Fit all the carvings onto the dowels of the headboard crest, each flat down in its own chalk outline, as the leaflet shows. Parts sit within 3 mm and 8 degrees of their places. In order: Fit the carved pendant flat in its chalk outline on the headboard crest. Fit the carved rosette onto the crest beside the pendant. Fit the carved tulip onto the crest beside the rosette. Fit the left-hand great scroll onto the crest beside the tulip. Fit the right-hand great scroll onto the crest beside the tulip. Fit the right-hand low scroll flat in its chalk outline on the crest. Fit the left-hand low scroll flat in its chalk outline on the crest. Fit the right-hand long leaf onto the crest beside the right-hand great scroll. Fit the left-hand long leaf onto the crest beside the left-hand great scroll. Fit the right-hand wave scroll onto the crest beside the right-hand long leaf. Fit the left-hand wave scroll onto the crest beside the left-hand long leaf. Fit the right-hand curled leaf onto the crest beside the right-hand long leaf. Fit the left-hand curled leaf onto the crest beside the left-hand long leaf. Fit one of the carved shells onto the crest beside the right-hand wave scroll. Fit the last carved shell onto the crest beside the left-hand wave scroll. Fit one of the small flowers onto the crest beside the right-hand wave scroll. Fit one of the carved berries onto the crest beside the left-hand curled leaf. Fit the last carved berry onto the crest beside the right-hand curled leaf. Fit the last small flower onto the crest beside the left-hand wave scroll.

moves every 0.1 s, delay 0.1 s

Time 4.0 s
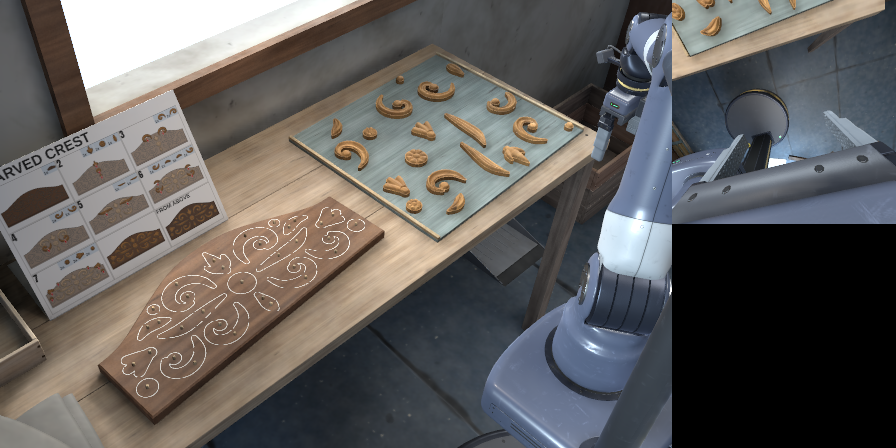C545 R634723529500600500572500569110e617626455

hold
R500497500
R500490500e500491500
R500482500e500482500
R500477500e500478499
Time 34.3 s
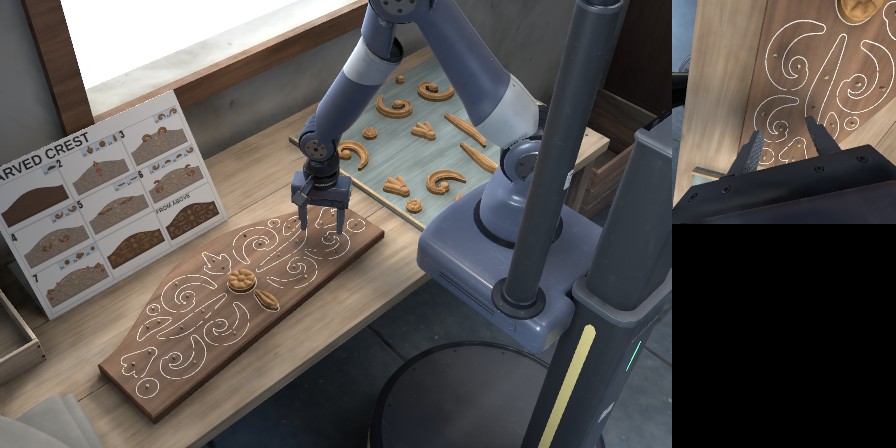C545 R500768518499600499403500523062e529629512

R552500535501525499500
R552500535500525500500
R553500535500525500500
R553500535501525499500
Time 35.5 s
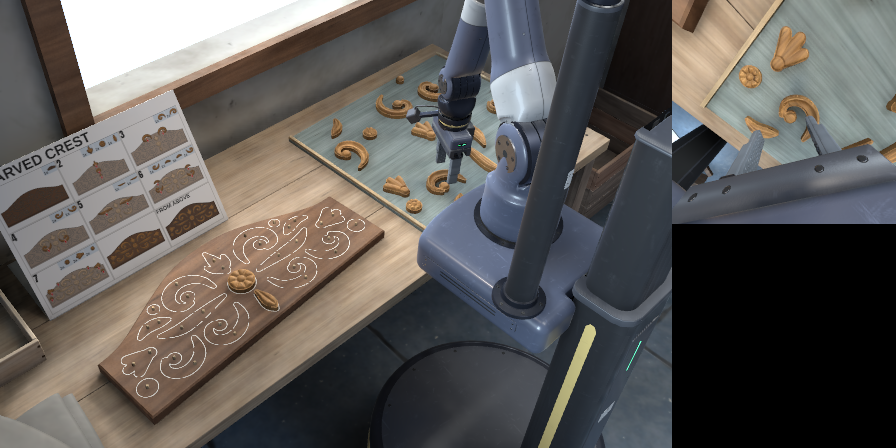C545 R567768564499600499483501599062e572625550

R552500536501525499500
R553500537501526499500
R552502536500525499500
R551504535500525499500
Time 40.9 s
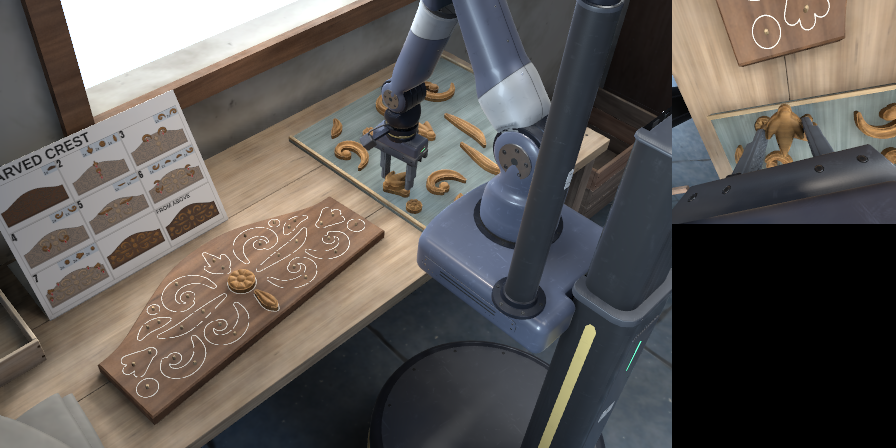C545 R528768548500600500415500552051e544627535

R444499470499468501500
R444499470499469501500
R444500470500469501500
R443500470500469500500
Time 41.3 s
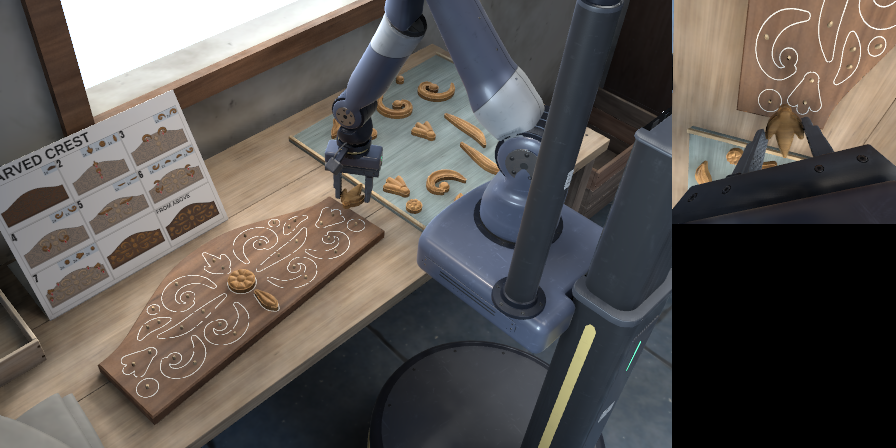C545 R504768534500600500400500507051e532629522

R443499470499469500500
R443499470499469501500
R444499470499469501500
R445499470500469501500
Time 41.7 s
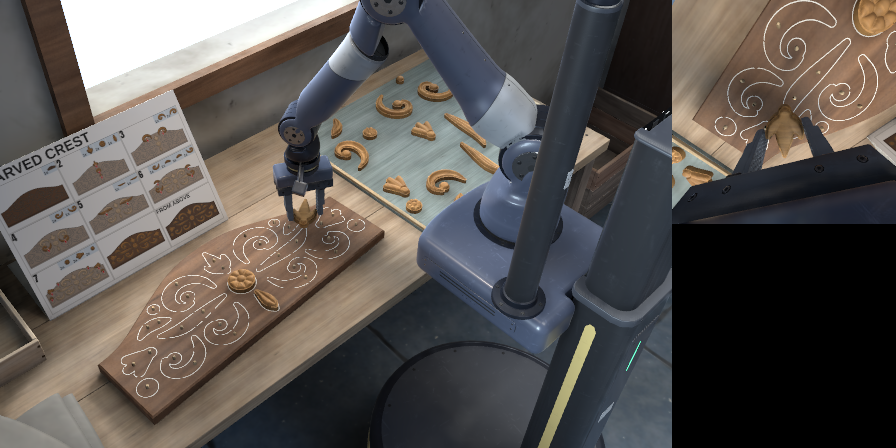C545 R480768521501600500408501460051e522636512

R444500470500468501500
R445502470499469501500
R447504472499470501500
R452506474500473501500
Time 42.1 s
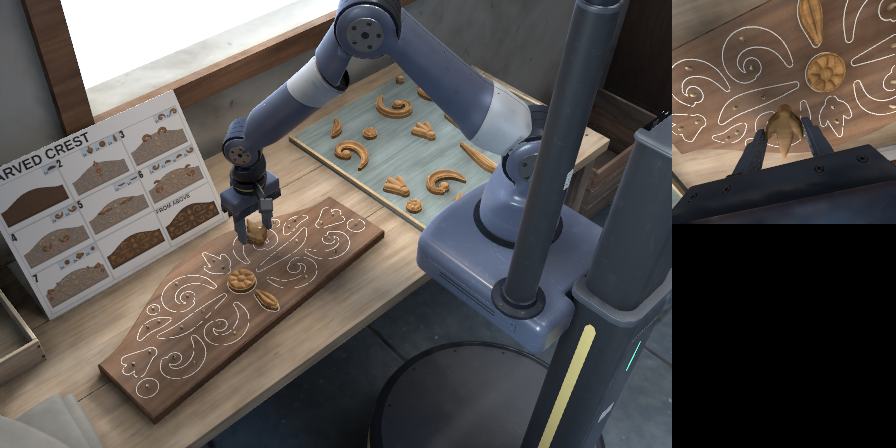C545 R455769507501600500437500423051e512646503

R458509477500476501500
R474508486500485500500
R488505493500493500500
R496502498500497501500
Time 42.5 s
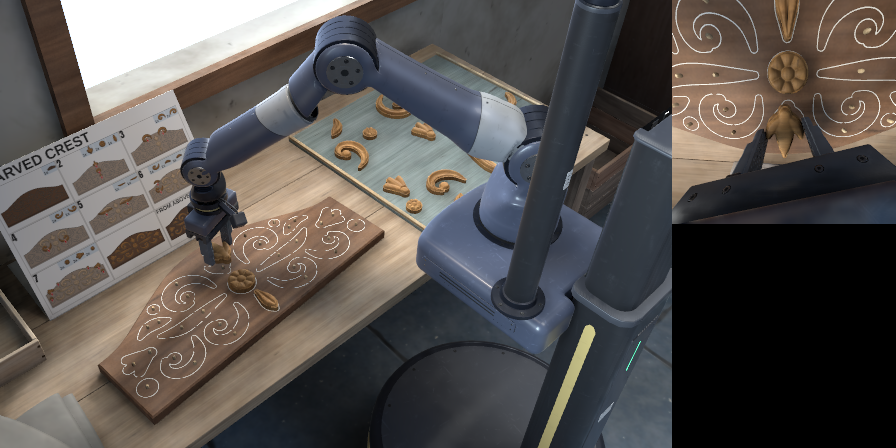C545 R443772500501600500458501409051e505656499

hold
hold
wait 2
R501501500
R501504500
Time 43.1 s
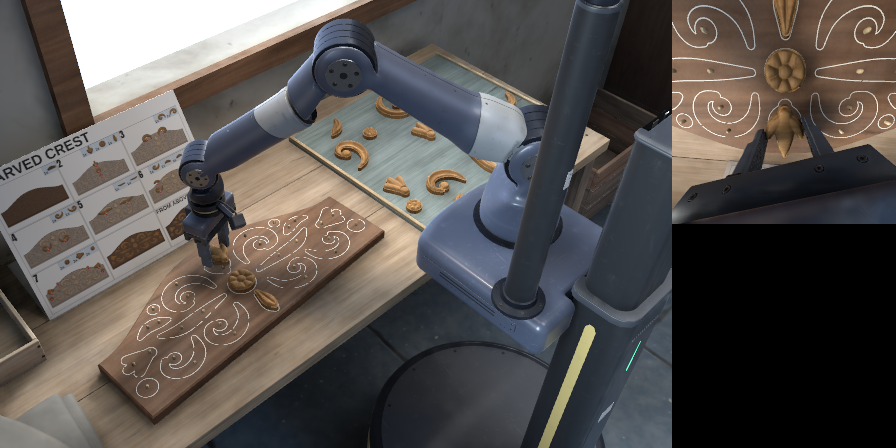C545 R442773500500600500459500409051e505657499

R500505500
R500505500
R501504500
R502504500
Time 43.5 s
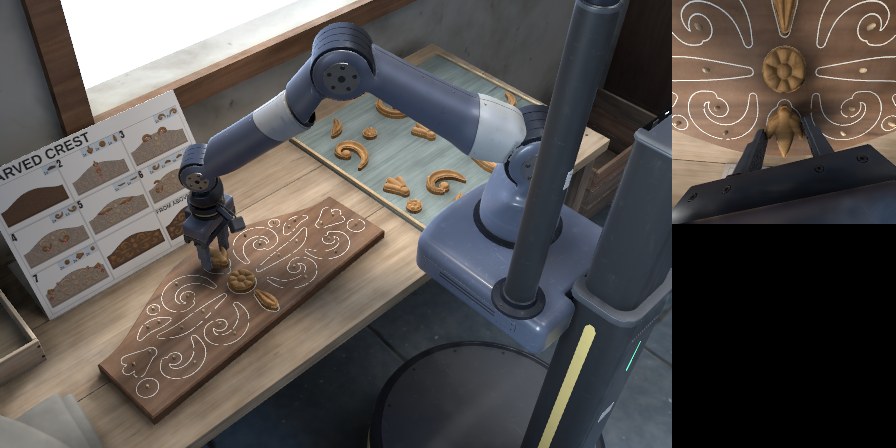C545 R442775500500600500459500409051e504659499

R501505500
R501505500
R501504500499500501500
R501503500
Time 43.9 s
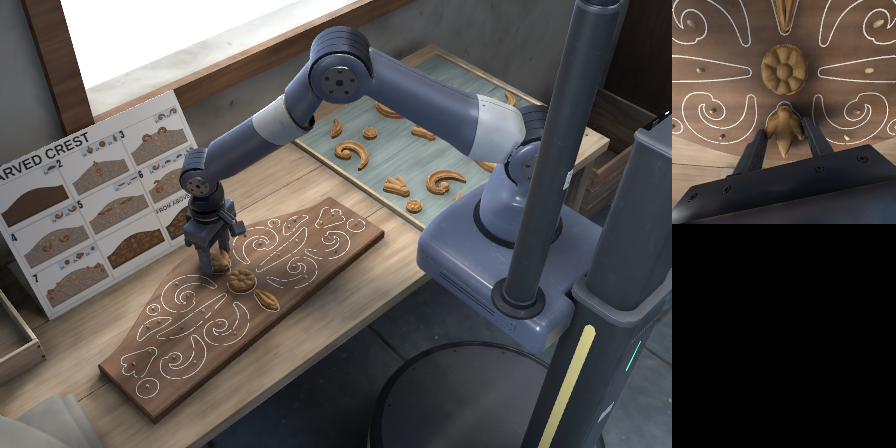C545 R442778500500600500459500409051e504660499

R501502501500500500500
hold
R501500500
hold
R501500500500500500510
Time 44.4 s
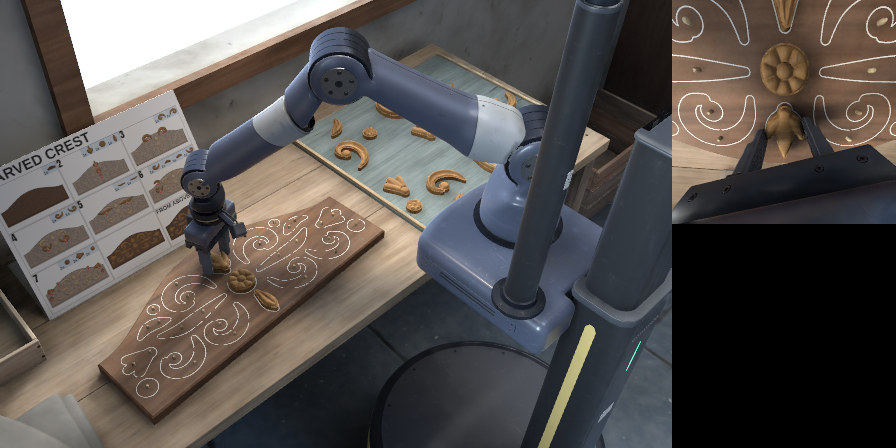C545 R442779500500600500459500409051e503661499

R501500500500500500504
hold
hold
hold
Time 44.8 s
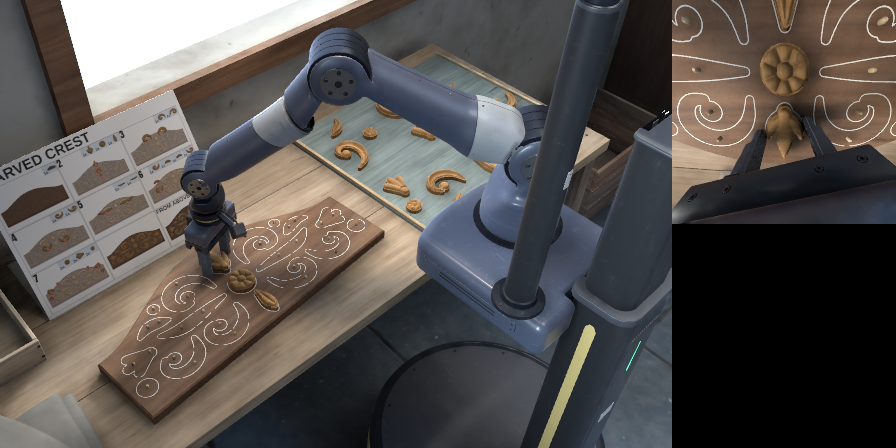C545 R442779500500600500459500409055e503661499

hold
R501494500
R501488500
R502481501
R504478504500501500540
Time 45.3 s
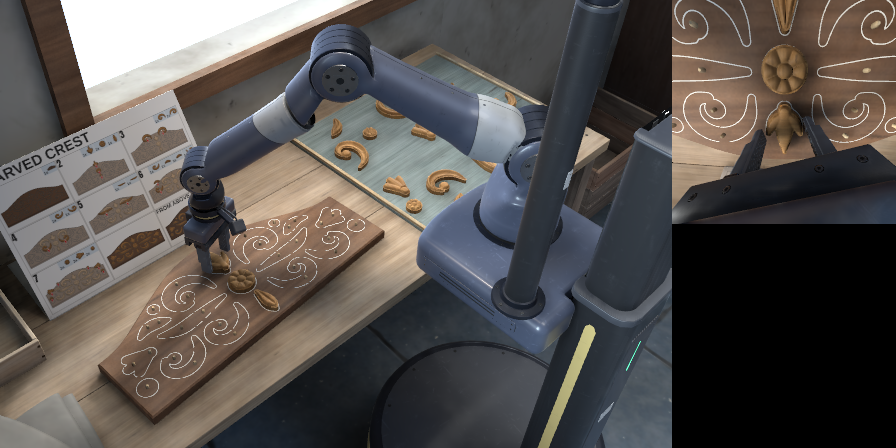C545 R442774500500600500459500409055e505658499

R511480514500504500540
R519485526500506500540
R527492538500509500536
R533497546500511500500
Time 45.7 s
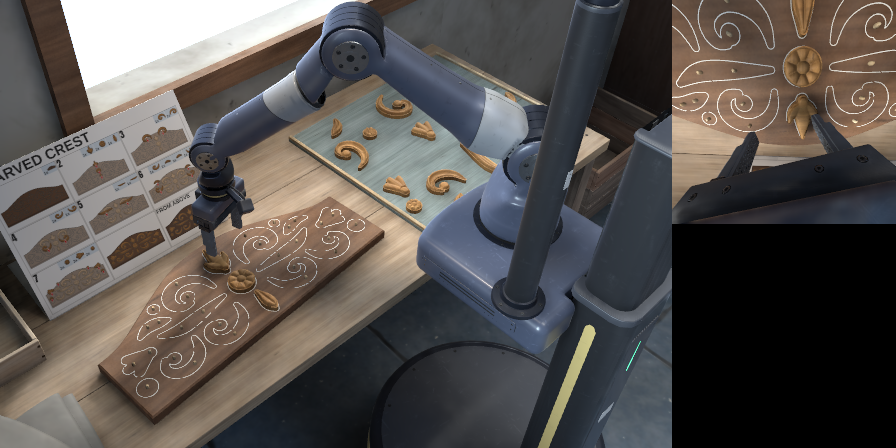C545 R449768510500600500451500413087e510650505

R536499551500512500500
R536500550500512500500
R537500550500513500500
R536499550501512500500
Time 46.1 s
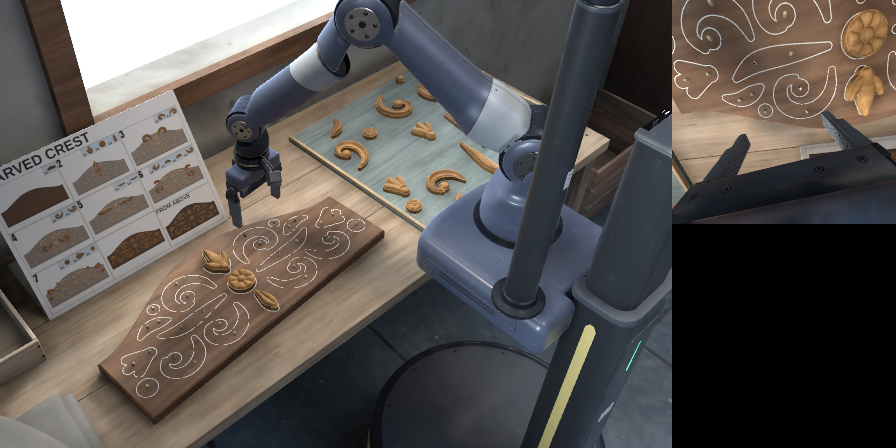C545 R462768530499600499437499422105e515645515

R536499550501512499500
R536499551500512499500
R536500550500512500500
R536500550501513500500
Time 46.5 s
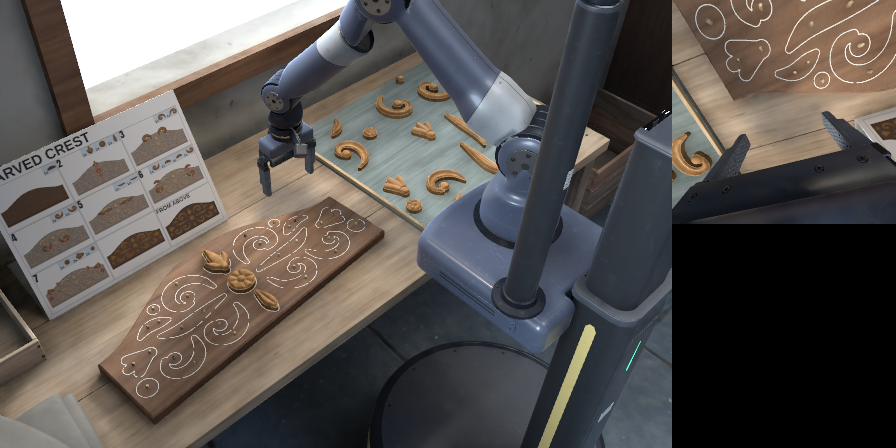C545 R479768555500600499422499437105e524641532

R537499550501513500500
R536499550500512500500
R536499550500512500500
R535499550501512499500
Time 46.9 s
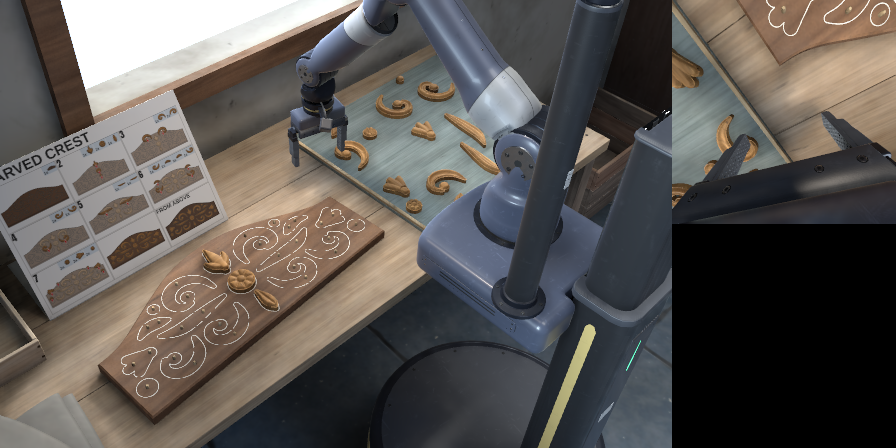C545 R494768578499600499412499453105e533641545

R536499549501512499500
R537500550500512500500
R536500550500512500500
R535499550500512500500
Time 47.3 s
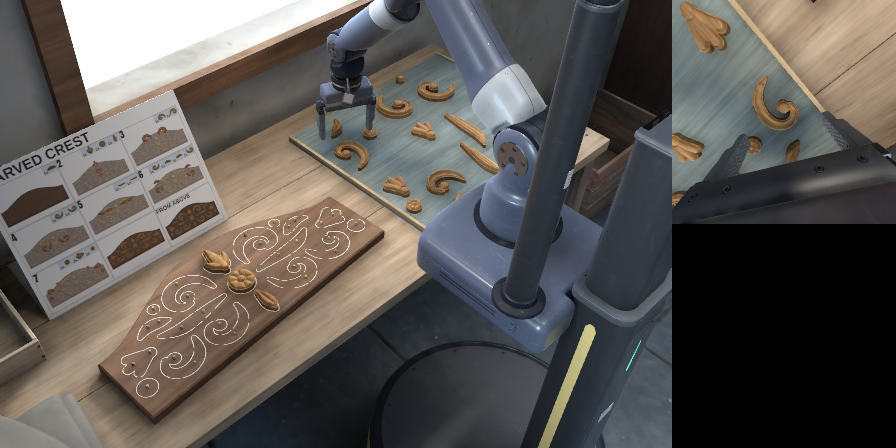C545 R510768600500600499404500470105e543645557

R535499549501512500500
R537499550501513499500
R536502549500512499500
R535505549500512500500
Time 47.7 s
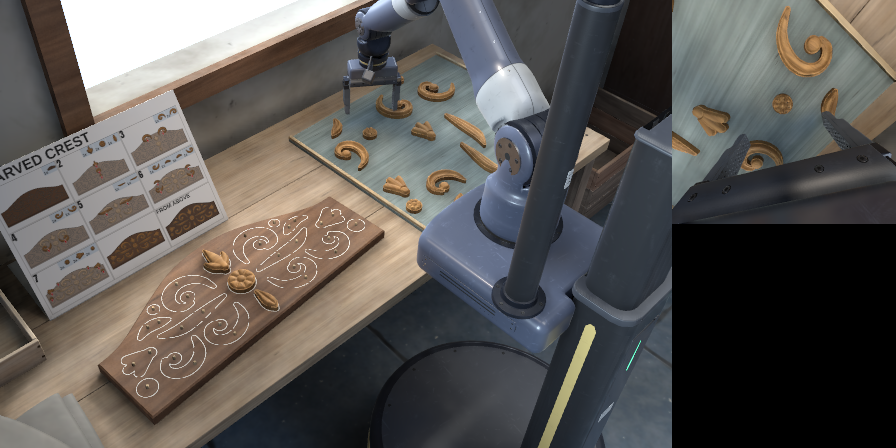C545 R525769622500600499401500489105e552651568

R532507544501511500500
R527509537501509500500
R518508525501506500500
R509506511501503500500
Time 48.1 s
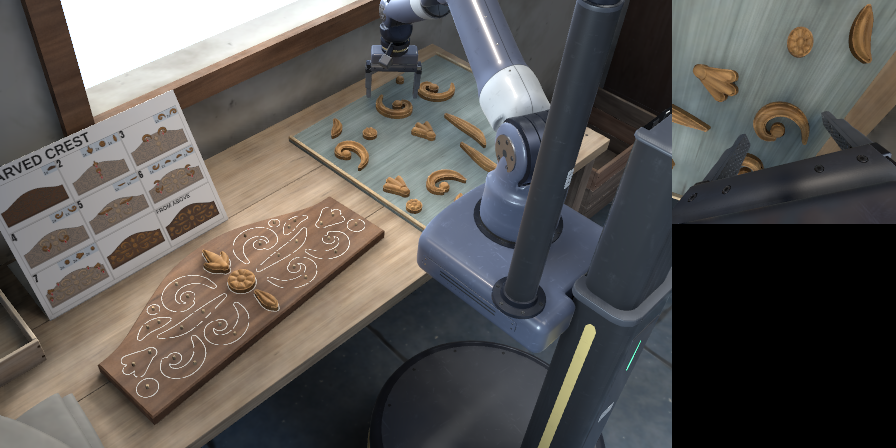C545 R536773639500600499400500502105e559662576

R503502503
hold
R500499500500500500500
hold
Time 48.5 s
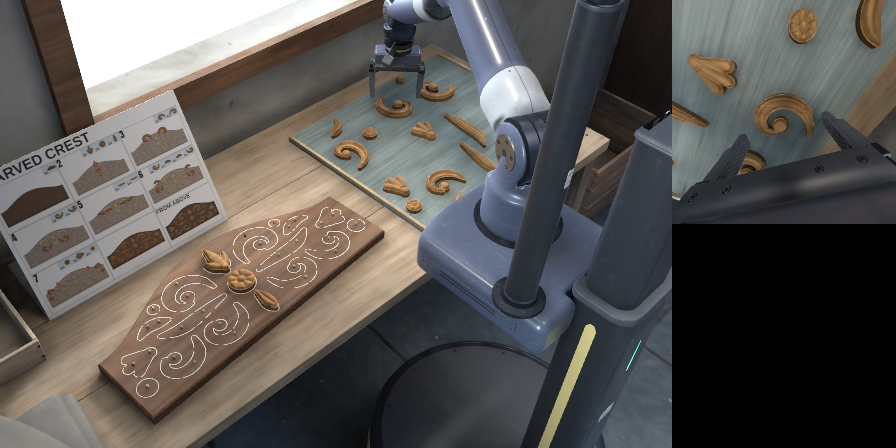C545 R537773640500600500400500503105e559663577

R500499499
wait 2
R500499499
R499499498
hold
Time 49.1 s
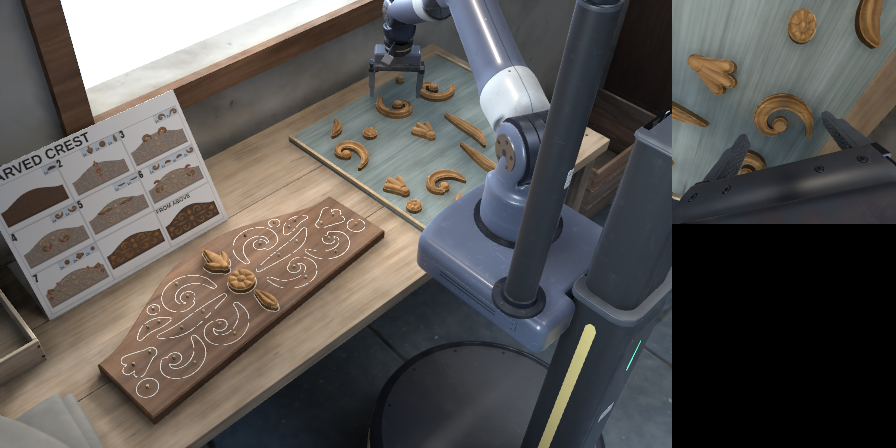C545 R536773640500600500400500503105e559663577

hold
hold
R501508500500501500500
R502517500500502500500
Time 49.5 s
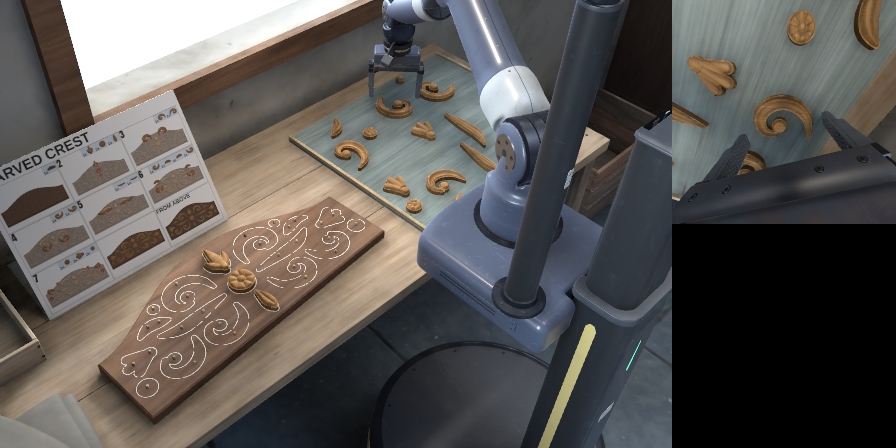C545 R536775640500600500400500504105e559663577

R502519500
R501516500
R500511499
R500506499
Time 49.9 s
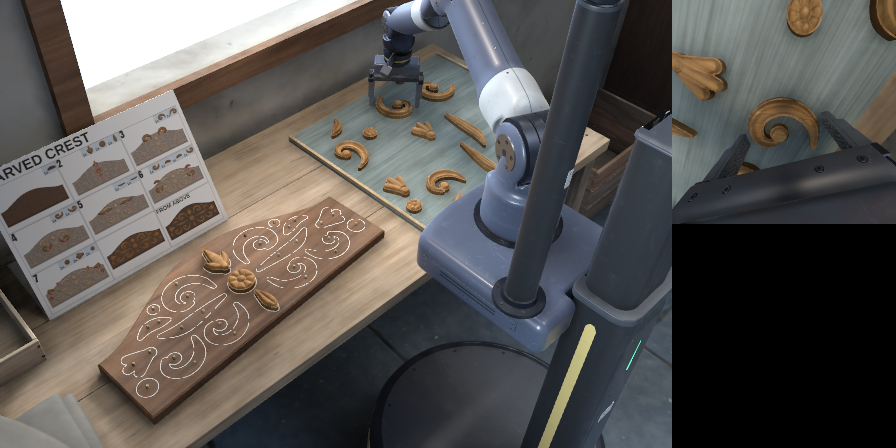C545 R537782640500600499400500505105e559668578

R500502500
hold
hold
R501499499500500500460
R501499499500500500460
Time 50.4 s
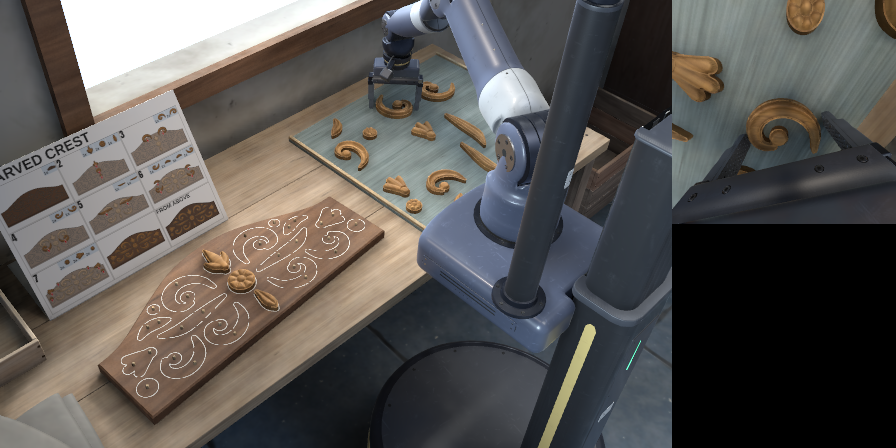C545 R537783640500600500400500505105e558669579

R500499499501500500460
R500499499501500500460
R500499499500500500490
R501499499500501500490
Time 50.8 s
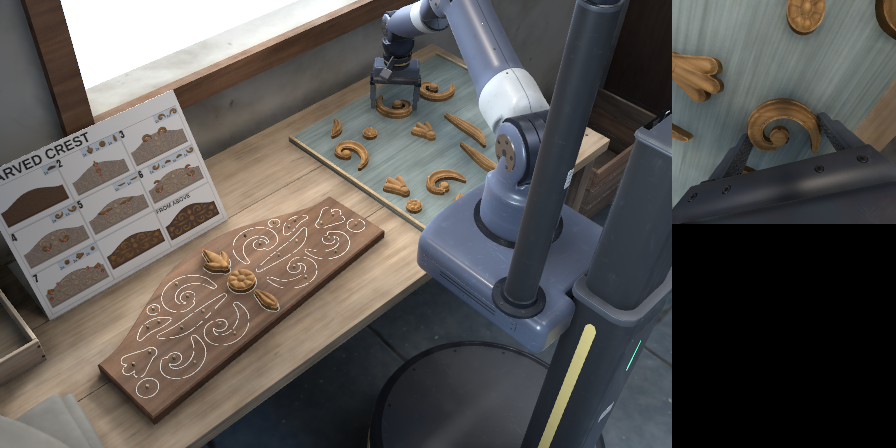C545 R537783640500600500400500505094e558669579

R501499499500500500490
hold
hold
hold
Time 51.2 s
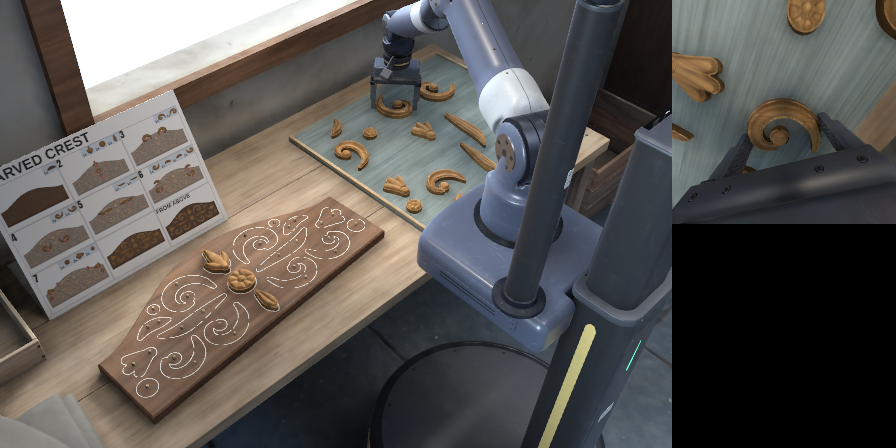C545 R537783640500600500400500505094e558669579

hold
R500492499
R500484499
R500474499500501500500
R498470496500502500500
R490472485500505500500
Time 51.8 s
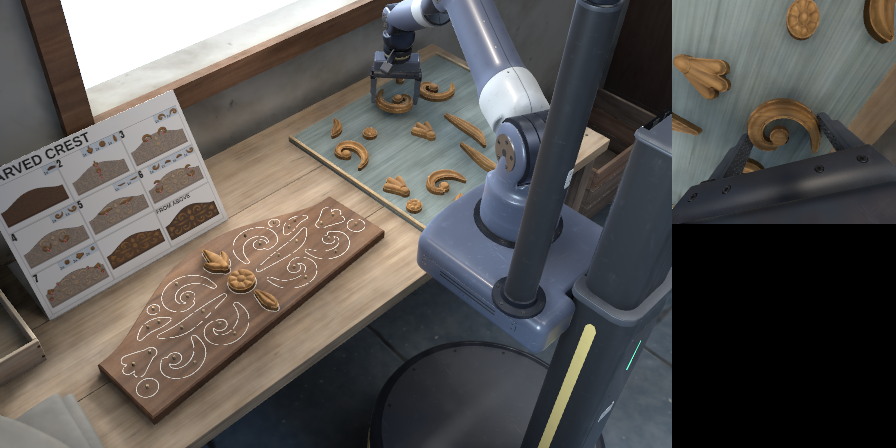C545 R536775640500600500400500506094e559662576

R481480471500509500500
R472489458500513500500
R466496450500516500500
R464499447500517500500
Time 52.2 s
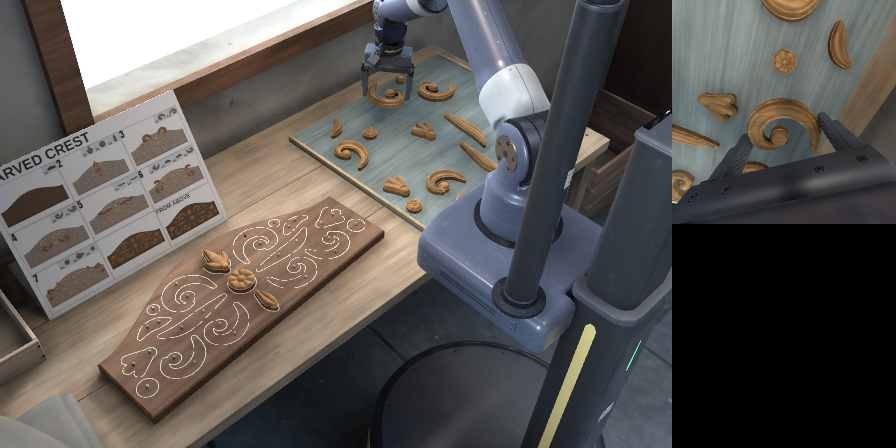C545 R527768626500600501402500522094e552651567

R464499447499517500500
R464499446499518500500
R464500447500518500500
R464500446500517501500
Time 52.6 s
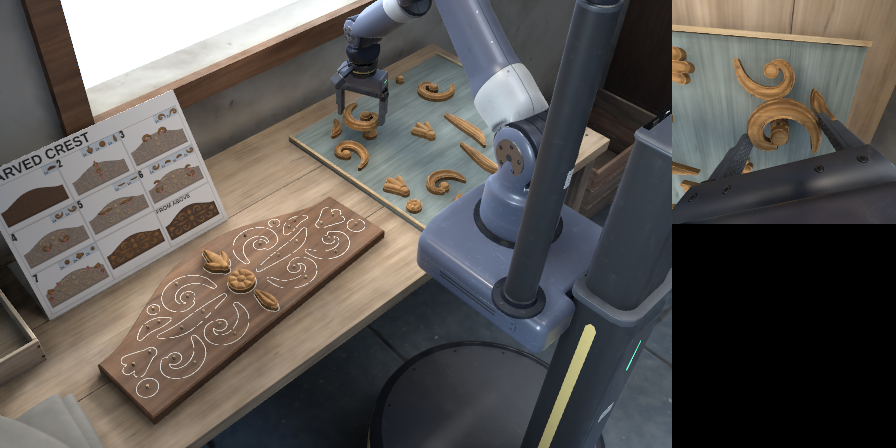C545 R511768602501600500412500547094e542644556

R465499446500517501500
R465499447500518500500
R463499446499518500500
R464499446499518500500
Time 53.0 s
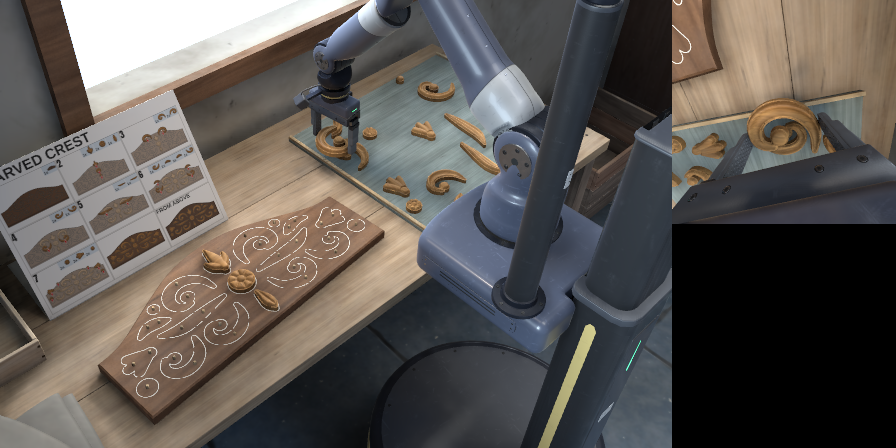C545 R495768578501600501427500568094e532641543

R464499446500518500500
R464499447500517501500
R464499447500517501500
R464499447499518501500
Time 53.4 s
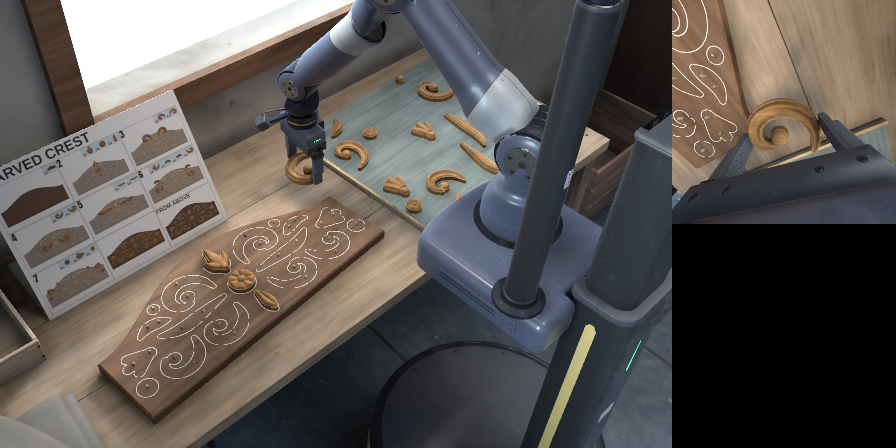C545 R480768555500600501447500585094e523641529

R463499446499518500500
R464499446500518500500
R465499446500518501500
R464499447500518501500
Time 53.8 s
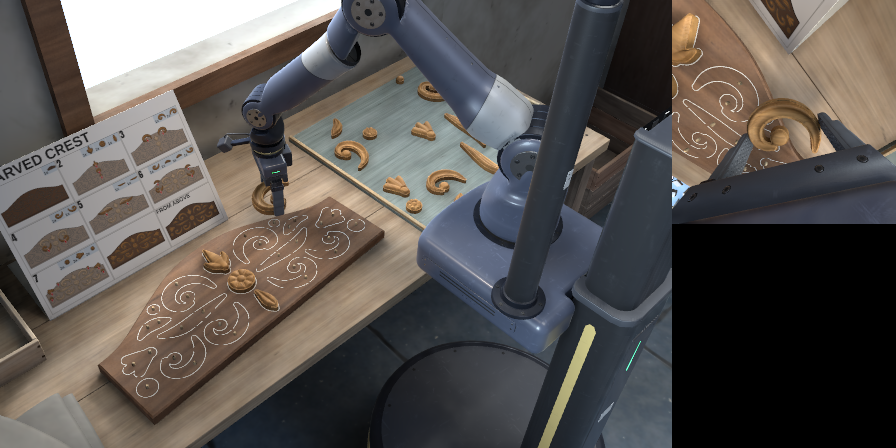C545 R464768531501600501472500596094e515644515

R464499448499518500500
R464499446499518500500
R465499447500518501500
R465501447500518501500
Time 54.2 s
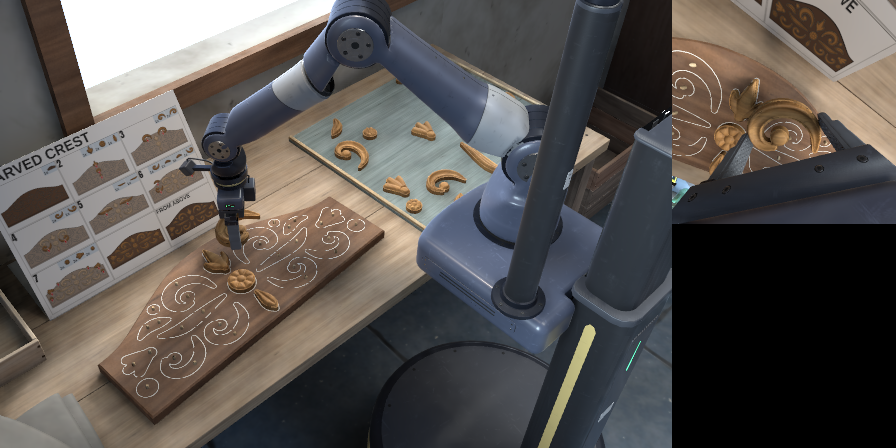C545 R448768507501600500499500600094e508651501

R465504448500517501500
R469507453500515501500
R473508460499513500500
R483508474499509500500
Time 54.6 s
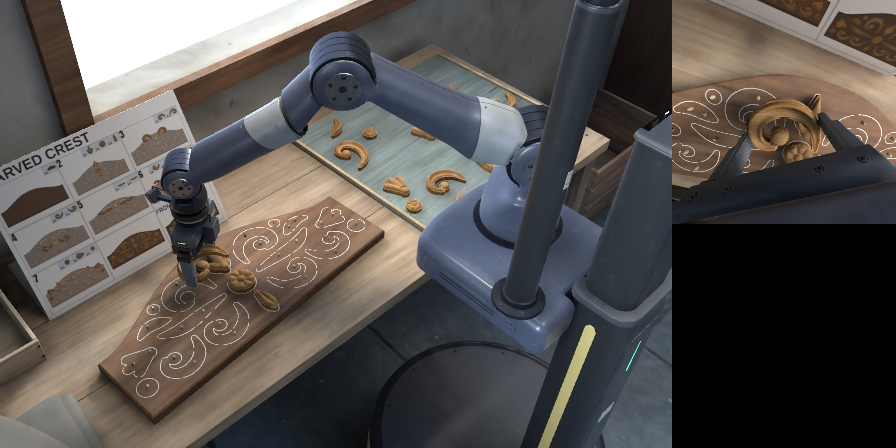C545 R434770485500600500523499597094e502664490

R492506487500505501500
R497502495500502501500
hold
hold
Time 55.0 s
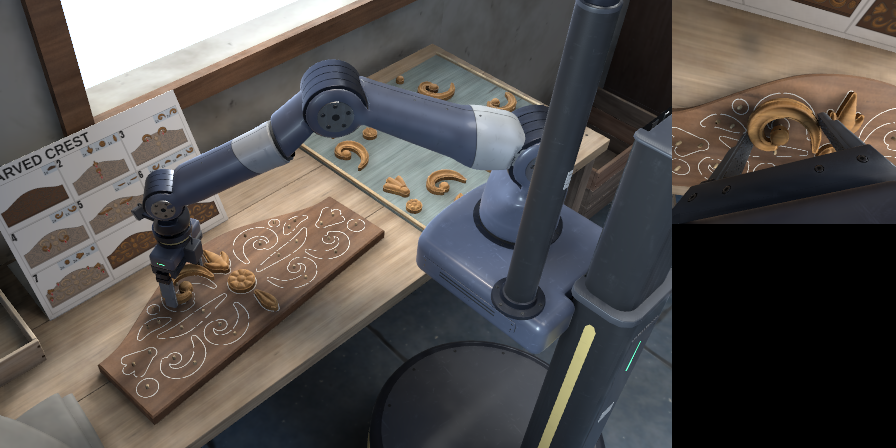C545 R430773479500600500530500595094e501668488

hold
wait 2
R502499502
hold
hold
